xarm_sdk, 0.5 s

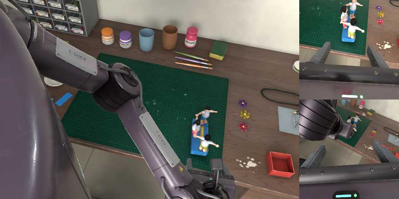R 401 -221 222, 34 87 -36, 93 -25 27, 110. L 446 -36 139, 51 63 -58, 78 -62 0, 84. Camera 140 -203 813, 33 52 -78, 86 -51 3
right.set_servo_cartesian([401.1, -220.9, 222.2, 143.0, -63.4, 108.8])
right.set_gripper_position(850)
left.set_servo_cartesian([446.0, -36.4, 139.3, -179.9, -54.2, 51.3])
left.set_gripper_position(647)

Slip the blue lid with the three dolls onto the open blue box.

finish()
